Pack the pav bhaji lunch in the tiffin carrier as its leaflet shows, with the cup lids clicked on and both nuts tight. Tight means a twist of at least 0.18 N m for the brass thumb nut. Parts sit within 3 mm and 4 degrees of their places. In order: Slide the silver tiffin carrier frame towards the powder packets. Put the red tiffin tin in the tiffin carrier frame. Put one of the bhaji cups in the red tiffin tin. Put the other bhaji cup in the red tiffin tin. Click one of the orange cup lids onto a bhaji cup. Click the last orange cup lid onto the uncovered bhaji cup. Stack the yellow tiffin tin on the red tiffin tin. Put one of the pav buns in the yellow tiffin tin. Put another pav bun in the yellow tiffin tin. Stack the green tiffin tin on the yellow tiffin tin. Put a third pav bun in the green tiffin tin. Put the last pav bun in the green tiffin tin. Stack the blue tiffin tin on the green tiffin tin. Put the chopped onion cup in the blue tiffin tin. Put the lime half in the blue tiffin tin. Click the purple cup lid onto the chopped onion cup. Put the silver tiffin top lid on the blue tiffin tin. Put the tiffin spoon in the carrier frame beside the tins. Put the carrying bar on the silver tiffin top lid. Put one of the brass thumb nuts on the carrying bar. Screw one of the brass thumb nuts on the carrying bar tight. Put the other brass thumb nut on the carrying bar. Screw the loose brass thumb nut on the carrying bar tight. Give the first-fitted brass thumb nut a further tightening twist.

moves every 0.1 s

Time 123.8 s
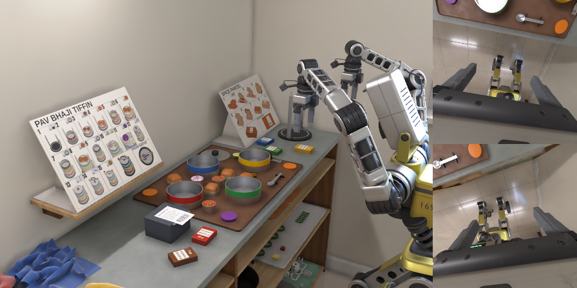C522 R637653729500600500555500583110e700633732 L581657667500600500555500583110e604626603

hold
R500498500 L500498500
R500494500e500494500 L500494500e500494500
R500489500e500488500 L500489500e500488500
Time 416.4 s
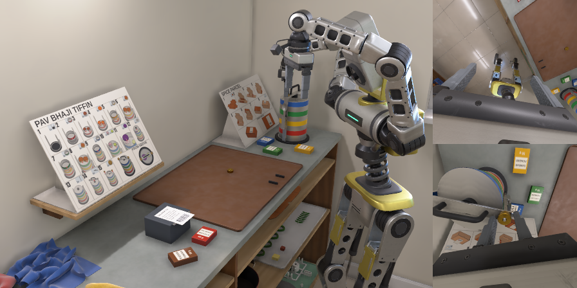C522 R585672815500600501478501403035e642599773 L563609616500600500474500597110e626579590

R501500500500499500500
R500500500500485500500
R500500499500465500500
R499500499500452500500
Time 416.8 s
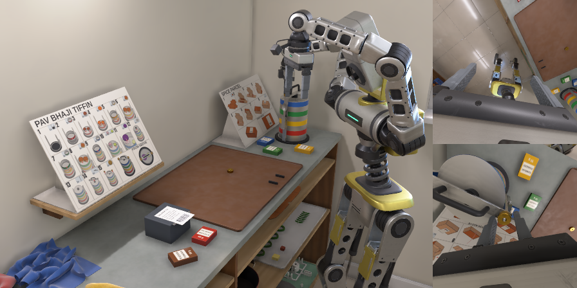C522 R586672815500600501513501401035e644602775 L563609616500600500474500597110e626579590

R500500500500448500500
R500500500500448500500
R500500500500449500500
R499500500500449500500
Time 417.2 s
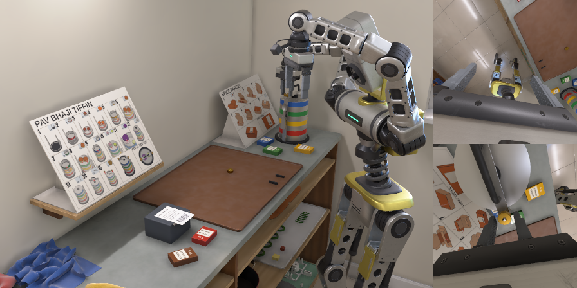C522 R586672815500600501574501433035e648609778 L563609616500600500474500597110e626579590

R500500500500448500500
R500501500500448500500
R500501500500449500500
R500500500500449499500
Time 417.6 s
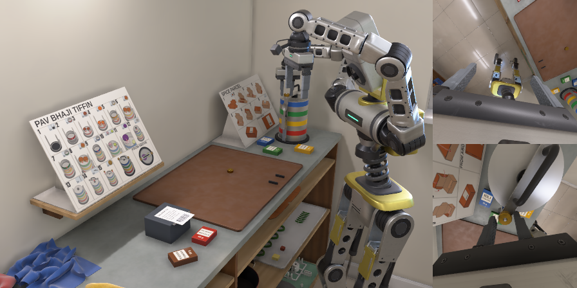C522 R585672815499600500599501515035e650616781 L563609616500600500474500597110e626579590

R500500500500448499500
R500500500500448500500
R500500500500448500500
R500500500500448500500
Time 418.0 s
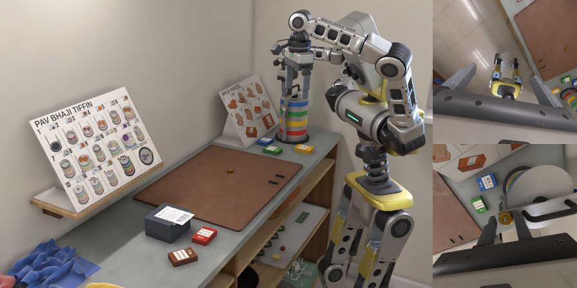C522 R585672815500600499558500582035e650621783 L563609616500600500474500597110e626579590

R500500500500449500500
R500500500500449500500
R500500500500448500500
R500500500501448500500
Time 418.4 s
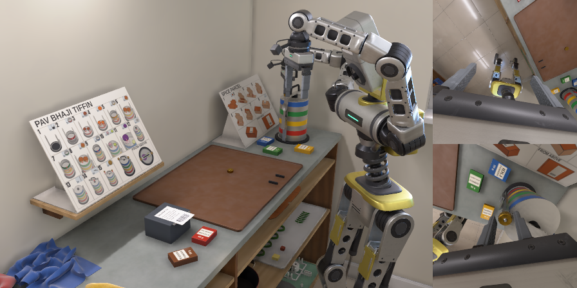C522 R585672815500600499483501598035e650625785 L563609616500600500474500597110e626579590

R500500500501448500500
R500500500500448500500
R500500500500449500500
R500500500500449500500
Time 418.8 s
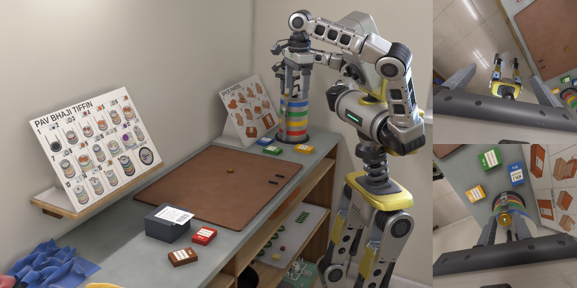C522 R585672815500600500418500557035e650629786 L563609616500600500474500597110e626579590

R500500500500448500500
R500500500500448500500
R500500500500448500500
R500500500501448500500
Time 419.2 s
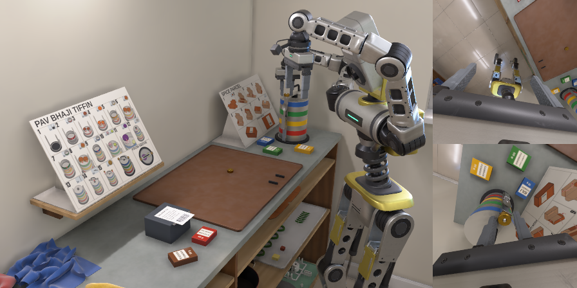C522 R585672815500600500400500490035e650631786 L563609616500600500474500597110e626579590

R500500500501449500500
R500500500500463500500
R500500500500483500500
hold
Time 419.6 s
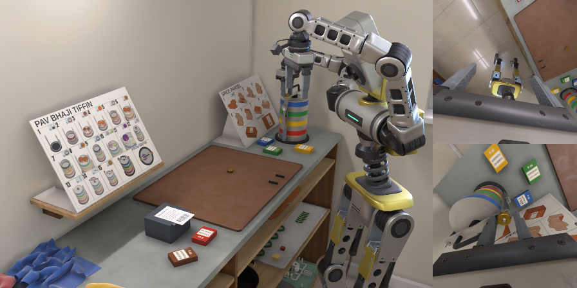C522 R585672815500600500420500440035e650633787 L563609616500600500474500597110e626579590

R500500500500500500465
hold
hold
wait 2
R499500499500514500500
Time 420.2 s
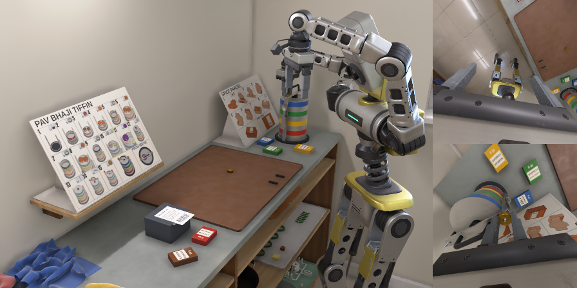C522 R586672815500600500420500440024e650633787 L563609616500600500474500597110e626579591

R499500499500535500500
R499500499500548500500
R499500499500552500500
R499500499500552500500
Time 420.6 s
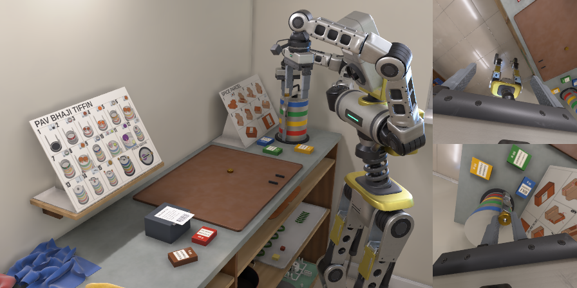C522 R586672815501600500400501501024e650630786 L563609616500600500474500597110e626579591

R499500500499552500500
R500500500499552500500
R500500500500552500500
R500500499500552500500
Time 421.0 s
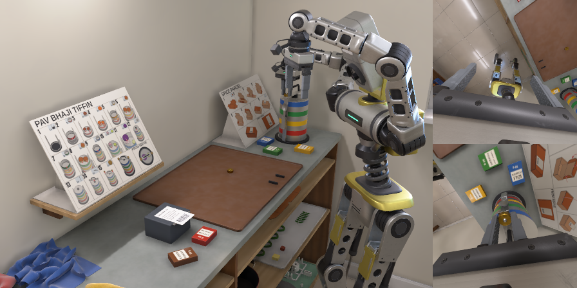C522 R585672815500600500431501572024e650627785 L563609616500600500474500597110e626579590

R500500499500552500500
R500500499500551500500
R500500499500551500500
R500500499500552500500e500494498
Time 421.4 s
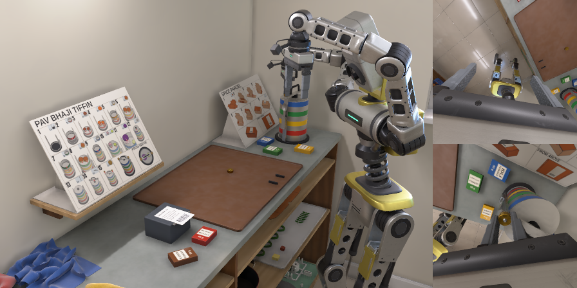C522 R585672815500600500492500600024e650623784 L563609616500600500474500597110e626579591

R500500499500552500500
R500500499499552500500
R500500499499552500500
R500500498500551500500
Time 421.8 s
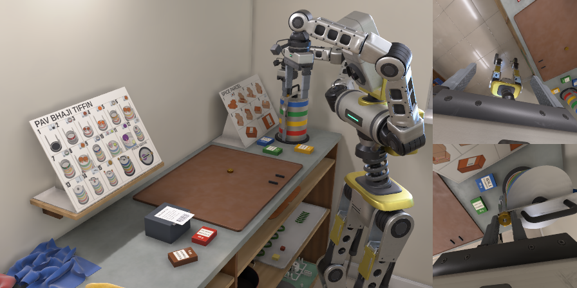C522 R585672815500600500573500568024e650620783 L563609616500600500474500597110e626579591

R500500498500551500500
R500500498499552500500
R500500498499552500500
R499500498499551501500
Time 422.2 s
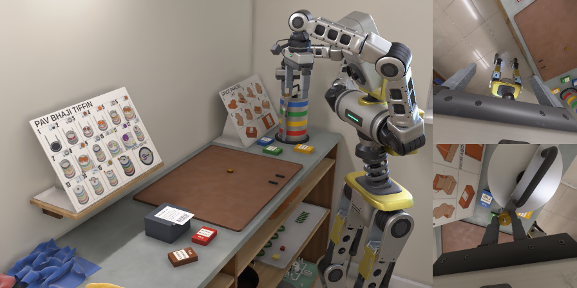C522 R586672815500600500600500495024e649614781 L563609616500600500474500597110e626579591

R499500498499551501500
R499500498500552500500
R499500498500552500500
R499500499499552501500
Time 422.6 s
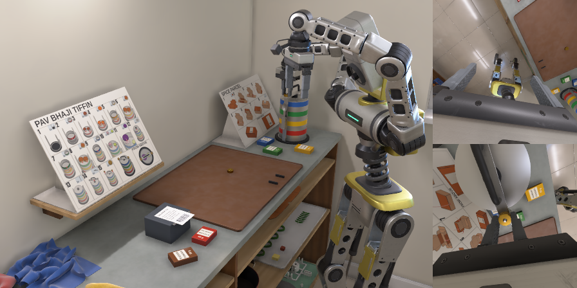C522 R586672815500600501574500433024e647608778 L563609616500600500474500597110e626579591

R499500499499552501500
R499500499500551500500
R499501499500551500500
R498500499500538500500
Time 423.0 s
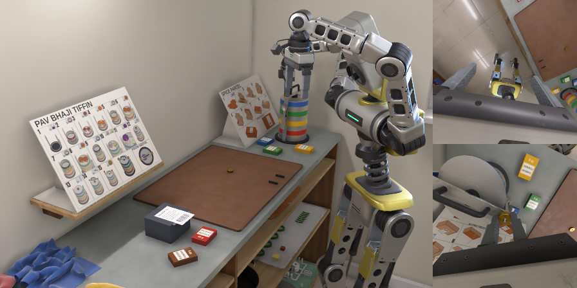C522 R586672815500600500494500400024e644602775 L563609616500600500474500597110e626579591

R498500499500517500500
hold
hold
R500500500500500500500
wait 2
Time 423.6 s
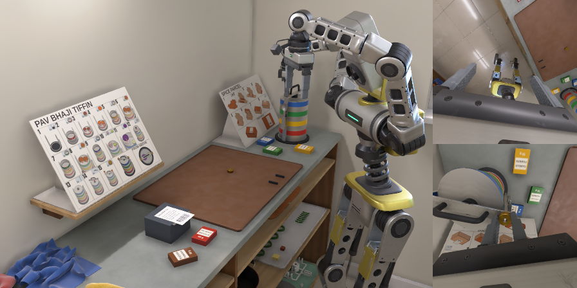C522 R586672815501600500478501402024e643601774 L563609616500600500474500597110e626579591

hold
R499500500500499500510
hold
R500500500500500500500
hold
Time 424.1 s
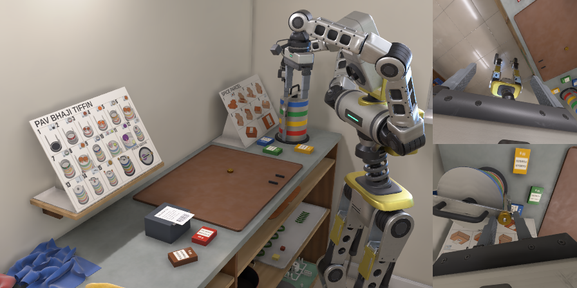C522 R585672815501600500479501402034e643601774 L563609616500600500474500597110e626579590

R500500500500497500500
R499500500500479501500
R499500500500460501500
R500501499500451500500
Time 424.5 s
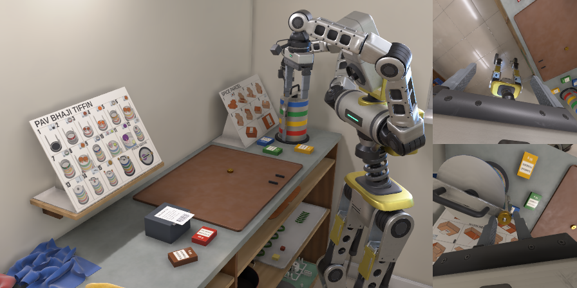C522 R585672815500600500501500400034e645604776 L563609616500600500474500597110e626579590

R500501500500449500500
R500500500500449500500
R500500500500449500500
R500500500500449500500
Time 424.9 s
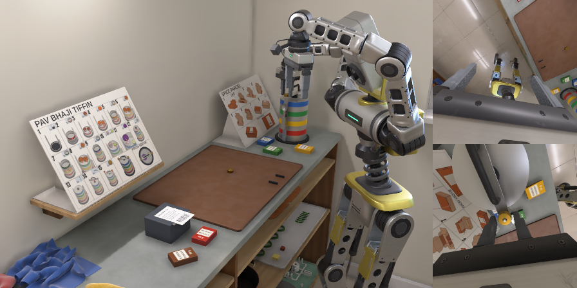C522 R585672815499600500571500429034e648611779 L563609616500600500474500597110e626579590

R500500500500449500500
R500500500501449500500
R500500500501449500500
R500500500500449499500
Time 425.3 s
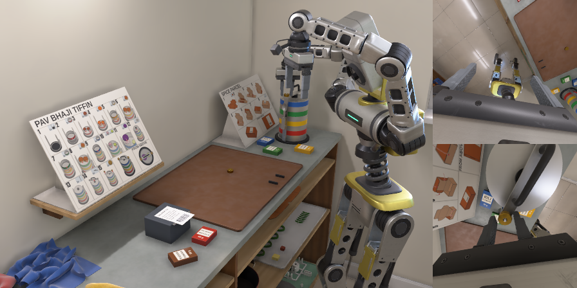C522 R585672815499600500599501510034e650617782 L563609616500600500474500597110e626579590

R500500500500449499500
R500500500500449500500
R500500500500449500500
R500500500500449500500
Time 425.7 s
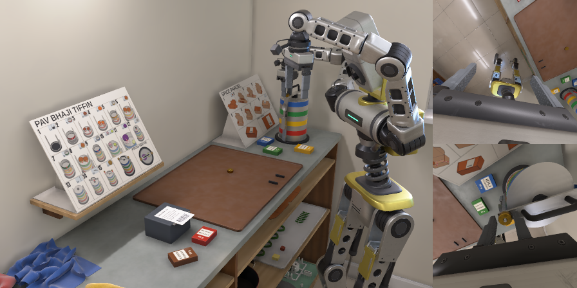C522 R585672815500600500563500578034e650622784 L563609616500600500474500597110e626579590

R500500500500448500500
R500500500500448500500
R500500500500449500500
R500500500500449500500
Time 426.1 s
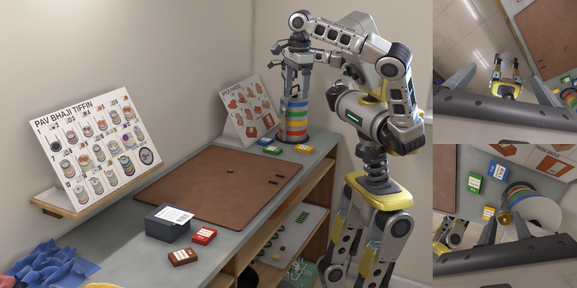C522 R585672815500600499499501600034e650626785 L563609616500600500474500597110e626579590

R500500500501449500500
R500500500501449500500
R500500499500449500500
R500500500500449500500
